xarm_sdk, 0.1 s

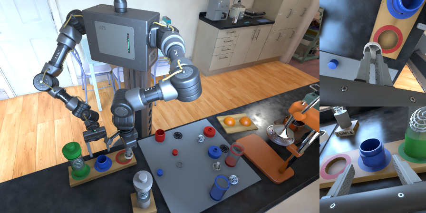R 512 84 56, 66 67 -35, 71 -70 0, 74. L 497 238 128, -1 0 -100, -66 -75 0, 11. Base. Camera 945 514 835, -73 -22 -65, -34 94 5
right.set_servo_cartesian([512.5, 84.1, 55.7, 179.7, -69.7, 45.8])
right.set_gripper_position(568)
left.set_servo_cartesian([496.6, 237.8, 127.7, 179.8, 0.4, -41.7])
left.set_gripper_position(83)
base.move(0.0, 0.0, 0.0)

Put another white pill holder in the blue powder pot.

right.set_servo_cartesian([512.9, 84.1, 56.4, 179.7, -69.7, 45.8])
left.set_servo_cartesian([521.4, 188.0, 131.5, 179.7, -0.1, -40.2])
left.set_gripper_position(65)
